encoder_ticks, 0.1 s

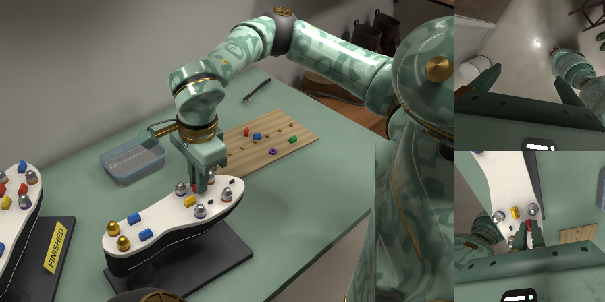R joints 107 33 -87 111 -121 115 -10, 453 -111 183, 0 1 -100, 76 -65 -1, 11. L joints 126 13 70 109 24 116 14, 202 580 301, 0 0 -100, 0 -100 0, 110. Torso joints 260. Base. Camera 273 466 787, 16 -74 -66, -97 -23 2
3260,2423,1061,3306,666,3356,1938,11,3480,2192,2842,3292,2318,3367,2207,110,260,0,0,2048

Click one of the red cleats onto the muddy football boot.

3259,2424,1060,3308,665,3355,1939,0,3480,2191,2842,3292,2318,3367,2207,110,260,0,0,2048
